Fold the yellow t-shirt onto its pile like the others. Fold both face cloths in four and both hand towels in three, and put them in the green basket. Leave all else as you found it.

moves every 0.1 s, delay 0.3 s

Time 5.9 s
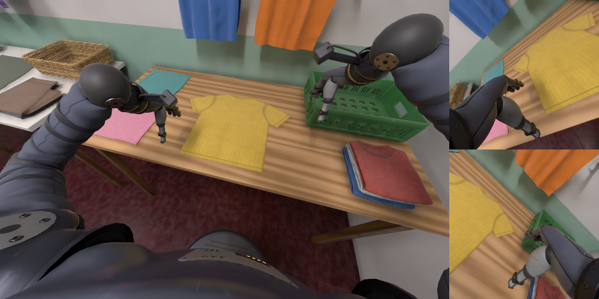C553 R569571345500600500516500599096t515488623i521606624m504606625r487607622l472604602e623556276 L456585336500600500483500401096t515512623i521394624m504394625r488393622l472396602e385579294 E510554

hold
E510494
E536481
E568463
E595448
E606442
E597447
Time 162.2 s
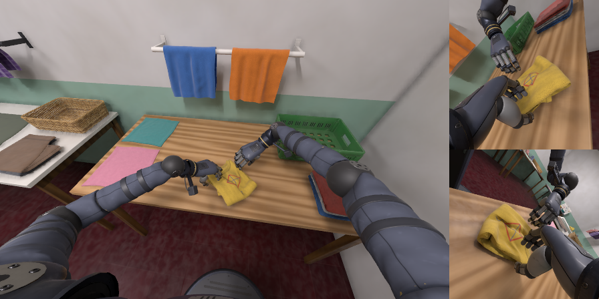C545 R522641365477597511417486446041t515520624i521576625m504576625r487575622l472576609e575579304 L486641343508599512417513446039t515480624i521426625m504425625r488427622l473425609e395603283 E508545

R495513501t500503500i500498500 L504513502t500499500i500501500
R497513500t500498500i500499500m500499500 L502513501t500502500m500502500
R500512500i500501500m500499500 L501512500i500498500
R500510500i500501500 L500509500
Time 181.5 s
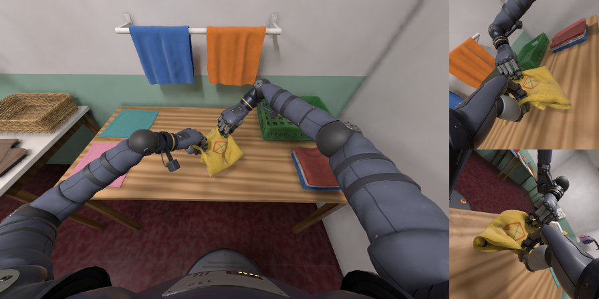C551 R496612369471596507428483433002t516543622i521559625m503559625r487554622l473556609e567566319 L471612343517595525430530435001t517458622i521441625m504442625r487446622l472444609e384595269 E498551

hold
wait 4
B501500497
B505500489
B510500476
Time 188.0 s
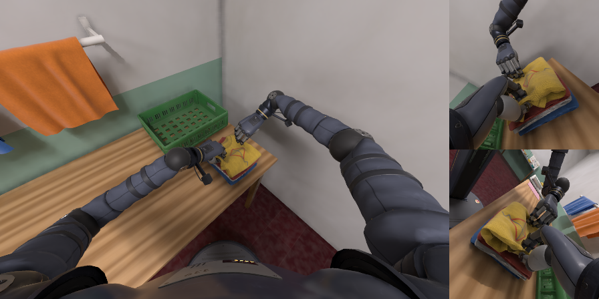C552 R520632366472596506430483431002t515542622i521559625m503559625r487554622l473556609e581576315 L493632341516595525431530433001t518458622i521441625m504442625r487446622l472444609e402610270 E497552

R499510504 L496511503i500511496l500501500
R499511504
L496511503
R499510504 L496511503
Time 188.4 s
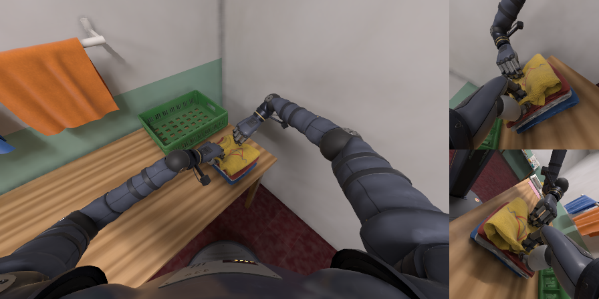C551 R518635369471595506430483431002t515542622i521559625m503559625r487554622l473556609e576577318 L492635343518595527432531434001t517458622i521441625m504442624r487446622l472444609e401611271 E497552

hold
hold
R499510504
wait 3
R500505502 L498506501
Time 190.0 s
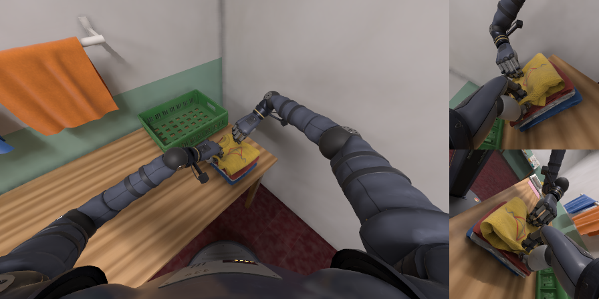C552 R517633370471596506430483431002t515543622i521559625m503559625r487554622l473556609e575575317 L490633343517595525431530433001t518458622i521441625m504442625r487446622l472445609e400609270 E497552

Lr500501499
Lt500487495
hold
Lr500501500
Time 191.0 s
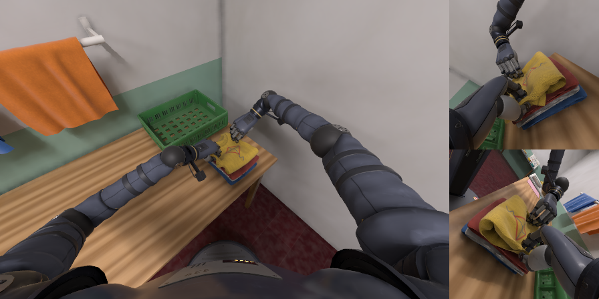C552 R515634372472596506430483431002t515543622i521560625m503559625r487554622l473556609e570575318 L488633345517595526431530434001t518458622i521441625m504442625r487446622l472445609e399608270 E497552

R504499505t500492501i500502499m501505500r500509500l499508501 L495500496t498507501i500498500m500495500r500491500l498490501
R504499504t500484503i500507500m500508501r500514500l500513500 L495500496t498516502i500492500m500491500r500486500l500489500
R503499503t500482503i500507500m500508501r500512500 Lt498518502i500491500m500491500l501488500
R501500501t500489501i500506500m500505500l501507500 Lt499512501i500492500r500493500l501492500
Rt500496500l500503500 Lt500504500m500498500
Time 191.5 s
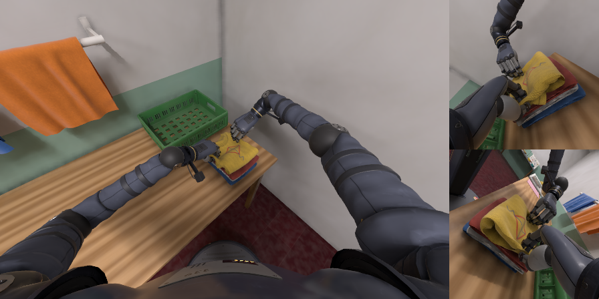C552 R517633373472596506430483431007t515540622i521562625m504562625r487560622l472561609e569575318 L486633343516595526431530433007t516461623i521439625m504439625r487441622l471439610e398608269 E497552

Ri500501500 Li500499500l500498500
Ri500499500 Li500501500
R500500500t500499500i500499500m500501500r500501500l500501500 L500499499t500501500r500499500
R502499502 L498498497
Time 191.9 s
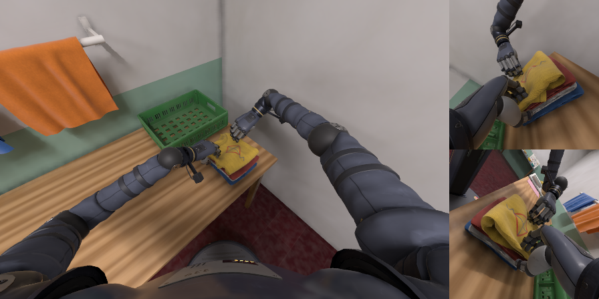C552 R517633373472596506430483431028t515525624i521569625m504568625r487569622l472570609e569574318 L486633343516595525431530433029t515475624i521430625m504431625r487431622l472429610e397608269 E497552

R504497504t500497500i500502500m500502500r500502500l500503500 L496497495t500502500i500498500m500498500r500498500l500498500
R506494505501501500500t500498500m500502500 L496495493499500501500
R506491504501501499500t500496500i500504500m500503500r500503500l500504500 L496491493498499502500t500504500i500497500m500496500r500497500l500496500
R505488502501502498500m500503500 L498487495497498503500
R504486501502503498500t500496500i500504500m500504500r500504500l500504500 L499485496496498504500t500504500i500496500m500496500r500496500l500496500
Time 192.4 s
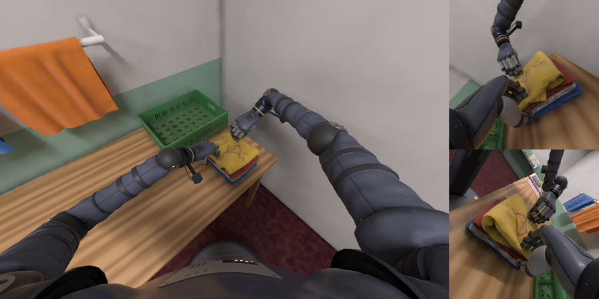C552 R518632375472596506430484431031t515524624i521570625m504570625r487570622l472572609e568573319 L485632341516595525431529433031t515476624i521430625m504430625r487430622l472428610e396607268 E497552

R503485500503504498500i500502500 L500485496496498505500i500497500
R503485498502504498500t500497500i500502500m500503500r500503500l500503500 L502485497496498505500t500503500i500497500m500497500r500497500l500497500
R503486497501504498500e519491497 L504486497496498504500
R503488497500505498500t500497500i500502500m500502500r500502500l500502500 L505488497496498503500t500503500i500498500m500498500r500497500l500498500
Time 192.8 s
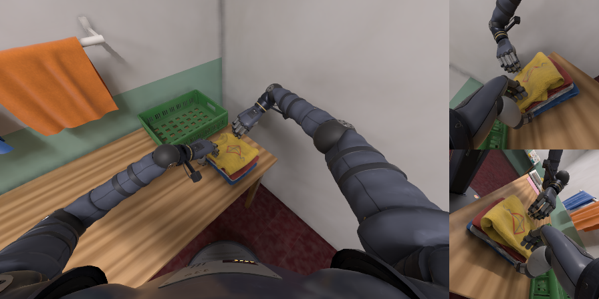C552 R521627376475596510427487433039t515520624i521574625m504574625r487574622l472577609e575571318 L484627339511597521432522430039t515480624i521426625m504426625r487426622l472424610e397605271 E497552

R504490495500505498500t500498500i500502500 L506490497497497502500
R505490493500505498500t500498500i500503500m500502500r500503500l500502500 L508490497497497502500t500503500i500498500m500498500r500498500l500498500
R506490491500506499500 L511490496497497503500i500498500
R507491489500506499500t500498500i500502500m500503500r500503500l500502500 L513491495497497503500t500502500i500497500m500497500r500498500l500497500
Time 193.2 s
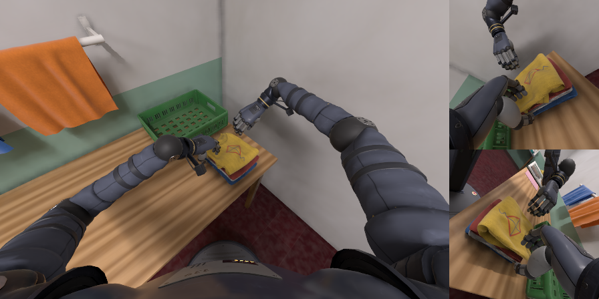C552 R522621375479597513422491439045t515517624i521576625m504577625r487577622l472579609e583568316 L485621337505599515434515427044t515483624i521424625m504423625r487423622l472421610e400604278 E497552

R508493488500505498500t500498500m500502500 L515492495498497503500
R508494488500505498500t500498500i500502500l500502500 L516493495498498502500t500502500r500498500
R506495490499504499500 L512495497498498502500
R503497493499503499500i500501500 L508497498
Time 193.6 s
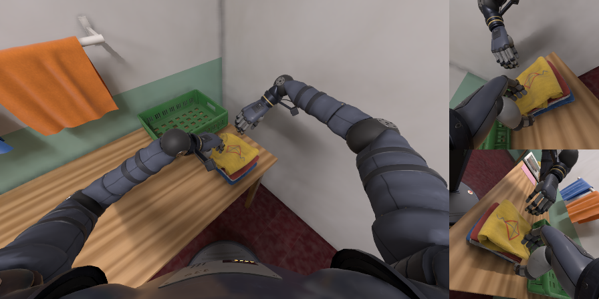C552 R525617371482597515416493446049t515515624i521579625m504579625r487580622l472581609e593566313 L490617335500599511437509423049t515485624i521421625m504421626r487421622l472418610e408603284 E497552

R501499497 L504499499499499500500
hold
hold
hold
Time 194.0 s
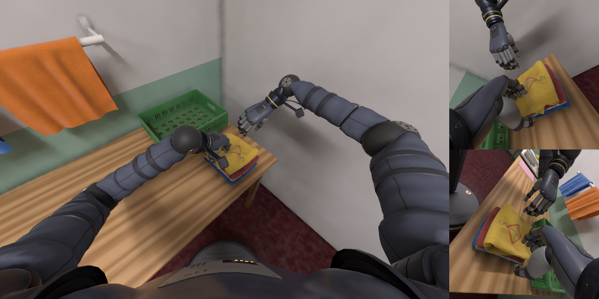C552 R527615367485598516413495450051t515514624i521580625m504580625r487581622l472583609e597566310 L495615334498600509438506421052t515487624i521420625m504420626r487419622l472418610e412603287 E497552

R499501496500499500500t500501500i500499500m500499500r500499500l500499500 L503500500500501500500t500499500i500501500m500501500r500501500l500501500
R498502492499498499500t500503500i500497500m500497500r500497500l500497500 L506502500499502500500t500497500i500503500m500503500r500503500l500503500
R497503489498498498500t501506500m500499500 L508504501499502499500t501494500m500502500
R496505487497498498500t500503500i500497500m500497500r500497500l500497500 L510505502499502499500t500497500i500503500m500503500r500503500
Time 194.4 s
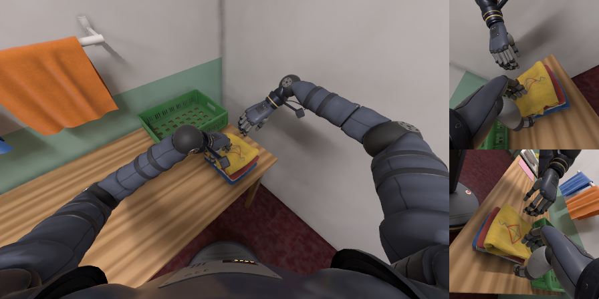C552 R527615367485598515413495450051t515514624i521580625m504580625r487580622l472583609e598566310 L495615334498600508439505421052t515487624i521420625m504420626r487419622l472418610e413603287 E497552

R496506487496497498500t500503500m500499500r500497500l500497500 L510506501498503499500t500497500r500503500l500502500
R496507488496497497500t500508499i500495500m500497500r500496500l500495500 L509507501498503499500t500492499i500505499m500504499r500504500l500504500
R496508489497497497500t500500501i500499500m500499500 L508509501498503499500t500500501i500501500m500501500
R498509491497497498500t500505500i500496500m500498500r500496500l500496500 L507509500498503498500t500495500i500503500m500502500r500504500l500504500
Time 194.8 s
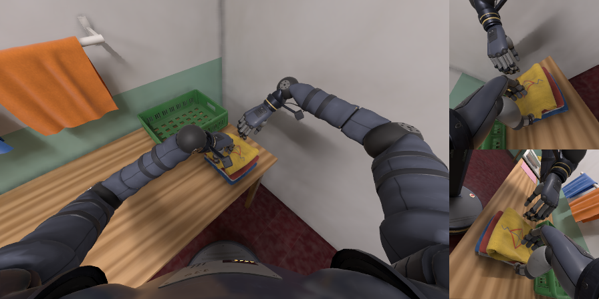C552 R526617362488599512415496448044t515518624i521577625m504577625r487577622l472579609e598567310 L499617335499600506436505423044t515483624i521423625m504423625r487423622l472420610e416604288 E497552

R499509492497497498500t500501500i500497500m500497500 L505509500499502498500t500499500m500503500l500502500
R499510493497497498500t500505499m500499500e496500502 L504510500499502499500t500496499m500502500l500502500
R500511494t501511498i500494499m500497500 L503512500t501489498i500506499m500503499
R500512496t500501500i500499500m500499500 L503513499t500498500i500501500m500501500
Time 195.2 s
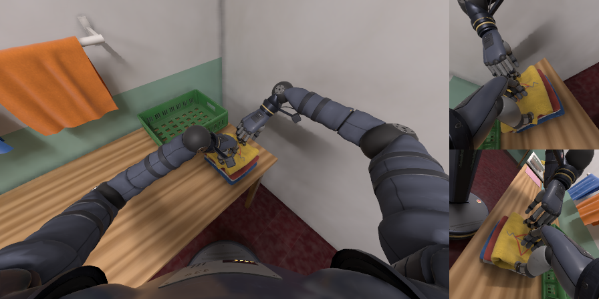C552 R525621357491599506417496444037t515522624i521573625m504575625r487573622l472574609e596568310 L503620335502600503433504426037t515478624i521427625m504425625r487427622l472425610e417605288 E497552

R501514496t500496501m500498500 L503513499t500493499i500504500m500503500
R501514497t499493501 L502514499t499503501i500499500m500499500r500504500l500504500
R502514497i500501500m500499500 L502515498t500498500i500502500m500501500r500505500l500505500
R503514497 L502514497r500505500l500505500
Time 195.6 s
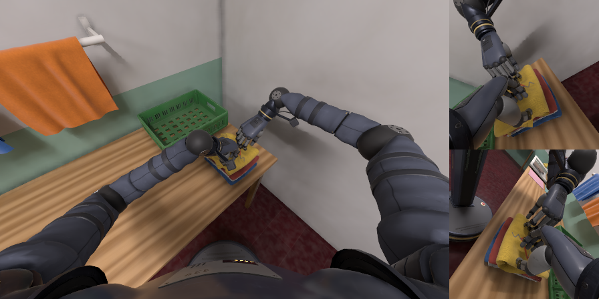C552 R525626354492600504419496442028t516528624i521569625m504572625r487571622l472573609e596570310 L504626335502600503432503427027t516472623i521430625m504428625r487428622l472426610e417607286 E497552

R505509495 L504509494t500499500i500501500
R506504493 L506504492t500501500l501502500
R506501492 L507501492r500502499
R506500493 L506501494t500502500i500499500e502500501
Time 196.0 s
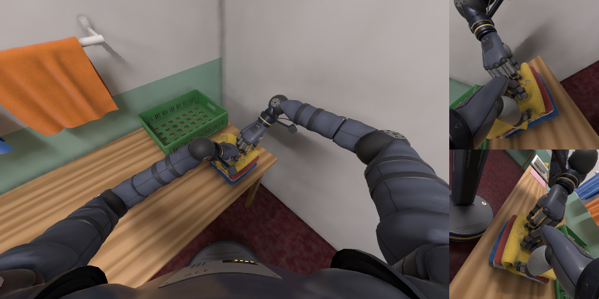C552 R526632353492600504419496442033t515523624i521571625m504571625r487571622l472573609e597572309 L505632334502600503432503427024t515470623i521432625m504430625r487433622l472432610e418610283 E497552

L503501496
Rt501500500 Lt500502501
hold
L500500500
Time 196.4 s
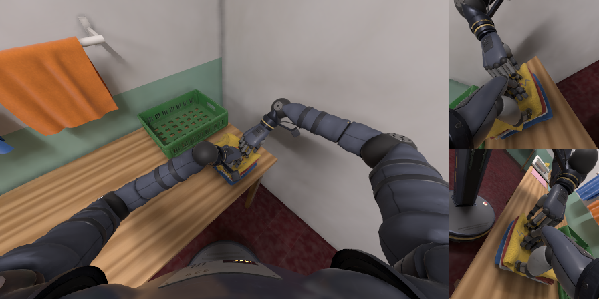C552 R529633350492600504418496442033t515523624i521571625m504571625r487571622l472573609e600573307 L508633331502600503432504427026t515472623i521432625m504430625r487435621l473433610e419610283 E497552

hold
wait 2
R500493500 L500493500
R501485500i500501500 L500485500
R502478500500501500500e505489500 L499479499t500501500r500498500l500499500
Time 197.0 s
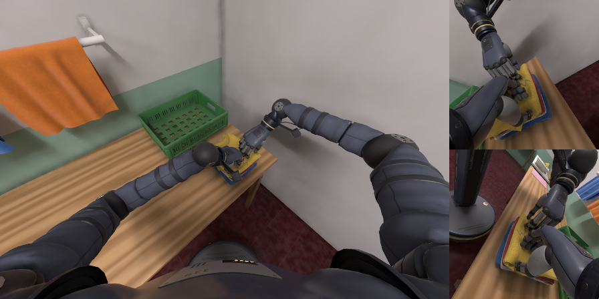C552 R529633350492600504418496442033t515523624i521571625m504571625r487571622l472573609e600573307 L508632331502600503432503427027t515473624i521431625m504430625r487435621l473433610e419610283 E497552

R502476500499503500500t500498500i500502500m500502500r500502500l500502500e506486500 L498475498500499500500t500504500i500497500m500498500r500494501l500494500
R503477502499508499500 L496476497500496500500t500507500i500495500m500496500r500491500l500491500
R505481503498513499500t500497500i500503500m500503500r500503500l500503500 L493481496500494500500t500505500m500497500
R507482504498515500500 L490483495500494500500t500506500i500495500m500495500r500493500l500493499
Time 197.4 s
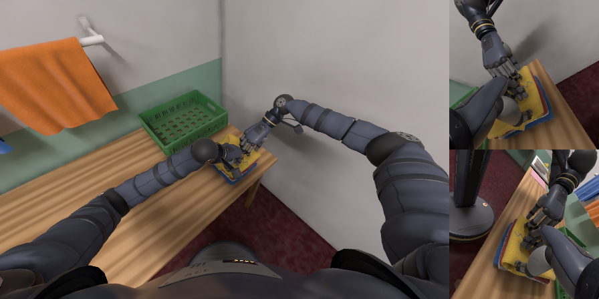C552 R529625350492600504418496443034t515523624i521572625m504571625r487571622l472573609e602568307 L507626330502600503432503427028t515474624i521431625m504430625r487434621l473432610e419608286 E497552

R510483505498516500500t500497500i500503500m500503500r500503500l500503500 L487483493500494500500
R511485506498516499500t500497500 L484484491500494500500t500506500i500495500m500495500r500495500l500495500
R513486507498515499500t500496500i500503500m500503500r500503500l500504500 L480486490500494500500t500504500
R515488508499515500500 L477489488500494500500t500505500i500495500m500495500r501495500l500496500
